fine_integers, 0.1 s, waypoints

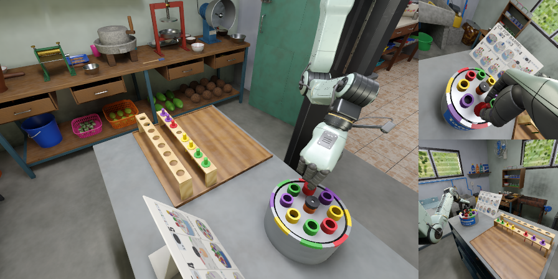R 413 380 166, -3 -2 -100, 93 37 -4, 8, tips 19 35 149, 21 72 150, 8 54 76, -14 51 68. Camera 840 594 648, -32 -69 -65, -90 43 0
41308,37969,16600,-17610,-25886,574,836,1940,3540,14856,2128,7165,15007,836,5409,7645,-1351,5103,6811

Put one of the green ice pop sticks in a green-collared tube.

41670,37700,19358,-17420,-26025,588,1665,1937,3125,14859,2015,8141,14970,789,5279,8777,-1345,4814,7903
